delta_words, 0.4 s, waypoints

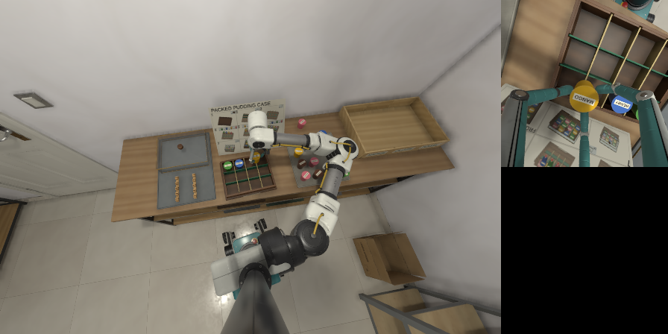R 27 856 432, 0 100 0, -100 0 -7, 44, tips 0 -29 199, 25 14 199, -25 14 199. Base. Camera 981, 0 92 39, 100 0 0

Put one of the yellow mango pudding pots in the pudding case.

R left 31 down 53 near 1 cw 1 close 16t500506499i493495498m508496498 B500500500
